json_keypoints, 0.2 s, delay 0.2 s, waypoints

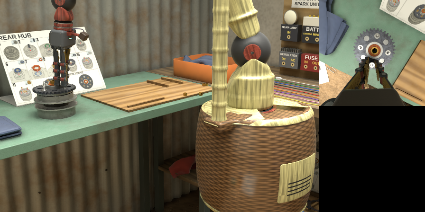R 470 477 971, 8 5 -100, 59 -81 0, 18. Base. Camera -975 1071 1306, 79 -55 -27, -57 -82 -1
{"arm": {"points": [461.4, 470.1, 1090.8, 459.2, 491.9, 971.3, 481.8, 461.2, 971.3]}, "base": [0.0, 0.0, 0.000]}

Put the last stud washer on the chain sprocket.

{"arm": {"points": [471.5, 477.3, 1081.7, 460.7, 492.3, 961.7, 482.3, 463.0, 961.6]}, "base": [-0.6, 0.0, 0.000]}
